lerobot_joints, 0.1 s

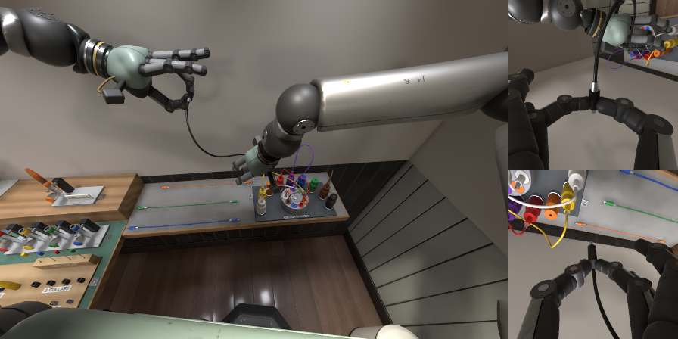R joints 115 19 -102 118 -64 -10 68, 520 42 1109, 44 27 -86, -52 85 1, 2, tips 0 -10 145, 23 57 147, 0 9 147, -23 49 147. L joints 114 73 -84 112 -46 46 73, 502 173 1351, 18 -88 -44, 16 47 -87, 4, tips 0 12 128, 23 -78 145, 0 -9 130, -23 -85 143. Torso joints 786. Base. Camera 135 9 1513, 69 6 -72, 8 -100 0
{"right_j1.pos": 114.7, "right_j2.pos": 19.0, "right_j3.pos": -101.9, "right_j4.pos": 117.6, "right_j5.pos": -63.8, "right_j6.pos": -9.8, "right_j7.pos": 68.3, "right_grip.pos": 1, "right_thumb_x.pos": 0.0, "right_thumb_y.pos": -10.5, "right_thumb_z.pos": 145.1, "right_index_x.pos": 23.0, "right_index_y.pos": 57.2, "right_index_z.pos": 146.7, "right_middle_x.pos": 0.0, "right_middle_y.pos": 8.8, "right_middle_z.pos": 146.7, "right_ring_x.pos": -23.0, "right_ring_y.pos": 49.2, "right_ring_z.pos": 147.1, "left_j1.pos": 114.2, "left_j2.pos": 73.4, "left_j3.pos": -83.8, "left_j4.pos": 111.6, "left_j5.pos": -46.0, "left_j6.pos": 46.1, "left_j7.pos": 72.7, "left_grip.pos": 3, "left_thumb_x.pos": 0.0, "left_thumb_y.pos": 12.3, "left_thumb_z.pos": 128.4, "left_index_x.pos": 23.0, "left_index_y.pos": -77.6, "left_index_z.pos": 144.6, "left_middle_x.pos": 0.0, "left_middle_y.pos": -9.2, "left_middle_z.pos": 130.1, "left_ring_x.pos": -23.0, "left_ring_y.pos": -85.0, "left_ring_z.pos": 142.6, "t1.pos": 786.0, "forward.pos": 0.0, "left.pos": 0.0, "turn_left.pos": 0.0}

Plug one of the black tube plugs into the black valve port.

{"right_j1.pos": 115.3, "right_j2.pos": 27.3, "right_j3.pos": -103.1, "right_j4.pos": 121.3, "right_j5.pos": -63.8, "right_j6.pos": -9.9, "right_j7.pos": 66.5, "right_grip.pos": 0, "right_thumb_x.pos": 0.0, "right_thumb_y.pos": 1.6, "right_thumb_z.pos": 139.7, "right_index_x.pos": 23.0, "right_index_y.pos": 57.5, "right_index_z.pos": 146.6, "right_middle_x.pos": 0.0, "right_middle_y.pos": -7.1, "right_middle_z.pos": 138.9, "right_ring_x.pos": -23.0, "right_ring_y.pos": 49.6, "right_ring_z.pos": 147.1, "left_j1.pos": 115.1, "left_j2.pos": 70.0, "left_j3.pos": -85.5, "left_j4.pos": 113.1, "left_j5.pos": -51.4, "left_j6.pos": 41.5, "left_j7.pos": 92.9, "left_grip.pos": 0, "left_thumb_x.pos": 0.0, "left_thumb_y.pos": -3.6, "left_thumb_z.pos": 118.8, "left_index_x.pos": 23.0, "left_index_y.pos": -77.7, "left_index_z.pos": 144.6, "left_middle_x.pos": 0.0, "left_middle_y.pos": 17.8, "left_middle_z.pos": 106.2, "left_ring_x.pos": -23.0, "left_ring_y.pos": -88.5, "left_ring_z.pos": 140.0, "t1.pos": 786.5, "forward.pos": 0.0, "left.pos": 0.0, "turn_left.pos": 0.0}
